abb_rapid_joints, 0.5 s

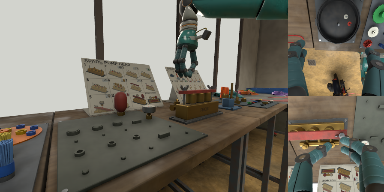R joints 87 105 -36 98 106 -105 -68, 461 -451 171, 1 0 -100, -1 100 0, 19, tips 0 -18 145, 12 17 146, -12 18 146. L joints 64 129 -29 102 -56 90 -80, 400 484 192, 0 0 -100, 0 -100 0, 126, tips 0 75 145, 12 -74 147, -12 -74 147. Torso joints 314. Base. Head -34 6. Camera 163 -52 133, 82 -56 -10, -57 -82 0
T_ROB_R: MoveAbsJ [87.2,104.9,-36.0,97.8,105.8,-104.7,-67.6], vmax, fine, tool0;
T_ROB_R: g_MoveTo 18.6;
T_ROB_R: Set_thumb [0.0,-18.2,145.5];
T_ROB_R: Set_index [11.5,17.3,146.3];
T_ROB_R: Set_middle [-11.5,17.7,146.4];
T_ROB_L: MoveAbsJ [63.8,129.2,-28.9,101.5,-56.4,89.7,-80.3], vmax, fine, tool0;
T_ROB_L: g_MoveTo 126.1;
T_ROB_L: Set_thumb [0.0,75.1,145.4];
T_ROB_L: Set_index [11.5,-74.1,146.5];
T_ROB_L: Set_middle [-11.5,-74.1,146.5];
Set_torso [313.8];
Set_base [0.0,0.0,0.0];
Set_head [-34.5,5.8];

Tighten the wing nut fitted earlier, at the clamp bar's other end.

T_ROB_R: MoveAbsJ [91.0,104.0,-40.9,100.8,106.0,-103.1,-77.2], vmax, fine, tool0;
T_ROB_R: g_MoveTo 18.4;
T_ROB_R: Set_thumb [0.0,-18.9,145.4];
T_ROB_R: Set_index [11.5,17.2,146.3];
T_ROB_R: Set_middle [-11.5,16.8,146.4];
T_ROB_L: MoveAbsJ [63.8,129.2,-29.1,101.6,-56.4,89.6,-80.3], vmax, fine, tool0;
